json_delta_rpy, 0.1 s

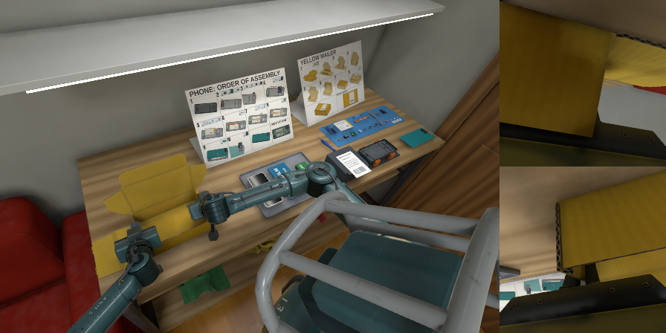R 547 54 33, 65 1 -76, -1 100 1, 9. L 550 265 48, 89 0 -46, 0 100 -1, 2. Base. Camera 64 186 792, 55 -36 -75, -48 -87 6

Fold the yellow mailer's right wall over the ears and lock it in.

{"right": {"position": {"x": 0.0, "y": 0.1, "z": -4.5}}, "left": {"grip": 0.12}}
